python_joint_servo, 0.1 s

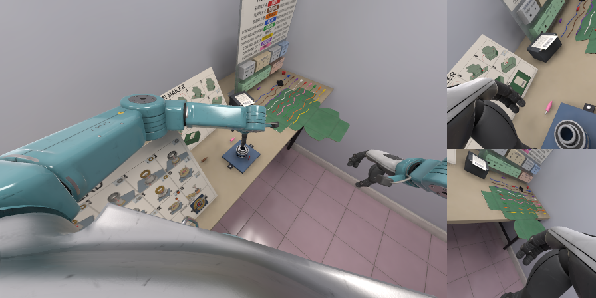R joints 71 82 -89 125 43 -51 60, 420 -353 222, 0 0 -100, 100 0 0, 57, tips 15 11 124, 24 83 125, 6 83 125. L joints 73 10 -92 81 36 -93 109, 526 55 174, 1 0 -100, -83 -56 -1, 73, tips 15 -2 124, 24 -91 125, 6 -91 125. Torso joints 420. Base. Head 14 55. Camera 105 17 666, 56 14 -82, 24 -97 0
right.servo_j([1.246, 1.435, -1.550, 2.177, 0.755, -0.895, 1.039])
right.gripper.move(0.057)
right.move_thumb(0.015, 0.011, 0.124)
right.move_index(0.024, 0.083, 0.125)
right.move_middle(0.006, 0.083, 0.125)
left.servo_j([1.279, 0.172, -1.607, 1.416, 0.624, -1.630, 1.903])
left.gripper.move(0.073)
left.move_thumb(0.015, -0.002, 0.124)
left.move_index(0.024, -0.091, 0.125)
left.move_middle(0.006, -0.091, 0.125)
torso.move(0.420)
base.move(0.000, 0.000, 0.000)
head.move(0.244, 0.956)

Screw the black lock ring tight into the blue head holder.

right.servo_j([1.246, 1.435, -1.550, 2.178, 0.754, -0.896, 1.040])
right.gripper.move(0.058)
right.move_index(0.024, 0.084, 0.125)
right.move_middle(0.006, 0.084, 0.125)
left.servo_j([1.342, 0.346, -1.589, 1.676, 0.675, -1.680, 1.854])
left.gripper.move(0.074)
left.move_middle(0.006, -0.091, 0.126)
